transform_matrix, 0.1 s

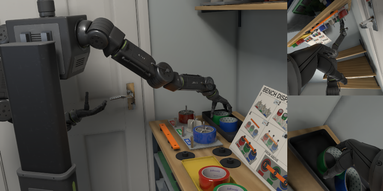R 509 -630 50, -1 0 -100, 65 -76 0, 81, tips 13 -8 104, 18 87 105, 3 87 105, -11 83 102, -23 80 90. L 252 -72 204, 28 -39 88, -1 91 41, 81, tips 13 10 103, 18 -89 104, 3 -90 105, -11 -90 102, -24 -88 86. Base. Camera -1088 -735 607, 92 29 -27, 28 -96 -7
right matrix: 0.762 0.647 -0.005 0.509 0.647 -0.762 -0.001 -0.630 -0.005 -0.002 -1.000 0.050; gripper: 0.081; thumb: 0.013 -0.008 0.104; index: 0.018 0.087 0.105; middle: 0.003 0.087 0.105; ring: -0.011 0.083 0.102; little: -0.023 0.080 0.090
left matrix: 0.960 -0.010 0.280 0.252 0.124 0.911 -0.394 -0.072 -0.251 0.413 0.876 0.204; gripper: 0.081; thumb: 0.013 0.010 0.103; index: 0.018 -0.089 0.104; middle: 0.003 -0.090 0.105; ring: -0.011 -0.090 0.102; little: -0.024 -0.088 0.086
base: 0.000 0.000 0.000

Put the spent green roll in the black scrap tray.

right matrix: 0.762 0.647 -0.005 0.509 0.647 -0.762 -0.001 -0.631 -0.004 -0.002 -1.000 0.052; index: 0.018 0.089 0.105; middle: 0.003 0.090 0.105; ring: -0.011 0.087 0.102; little: -0.023 0.083 0.089
left matrix: 0.960 -0.010 0.280 0.252 0.124 0.911 -0.393 -0.072 -0.252 0.412 0.876 0.204
